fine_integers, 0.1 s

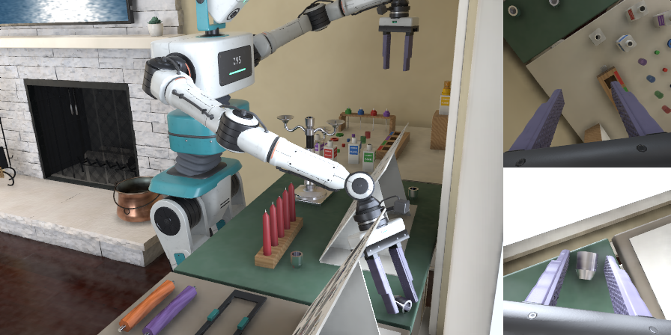R 721 -384 799, 43 -24 -87, -48 -88 0, 51. L 520 480 1159, 0 0 -100, -92 39 0, 70. Base. Camera 857 -1291 1426, -44 83 -34, 89 45 -5
72140,-38441,79947,28283,-7188,7498,5139,52014,47963,115933,17328,-26150,-16,6964,0,0,0

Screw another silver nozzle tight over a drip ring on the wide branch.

72144,-38446,79991,28272,-7181,7513,1739,52035,47943,115915,17329,-26148,-16,6964,-11,-1,1
